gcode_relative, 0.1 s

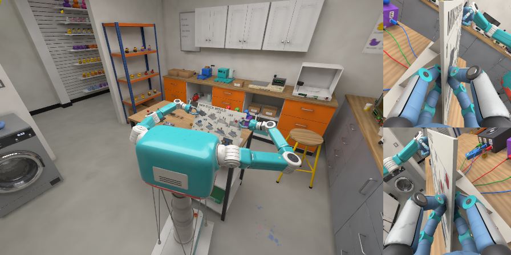R 495 -306 200, 37 91 -20, 20 -29 -94, 2, tips 0 -8 121, 7 0 123, 0 7 123, -9 0 122. L 584 55 197, -14 -97 -20, -31 -15 94, 1, tips 0 8 122, 6 0 123, 0 -7 123, -9 0 121. Base. Camera -622 -285 806, 81 27 -52, 31 -95 -1

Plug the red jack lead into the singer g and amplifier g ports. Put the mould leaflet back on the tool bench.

T1 G91 G1 X0.0 Y0.0 Z0.0 A0.0 B0.0 C0.0 S3.8
T1 M100 (thumb) 0.0 -1.2 0.2
T1 M100 (index) 1.3 0.0 0.2
T1 M100 (middle) 0.0 1.4 0.2
T1 M100 (ring) -1.1 0.0 0.1
T2 G91 G1 X0.0 Y0.0 Z0.0 A0.0 B0.0 C0.0 S3.6
T2 M100 (thumb) 0.0 1.3 0.2
T2 M100 (index) 1.3 0.0 0.2
T2 M100 (middle) 0.0 -1.3 0.2
T2 M100 (ring) -1.1 0.0 0.1
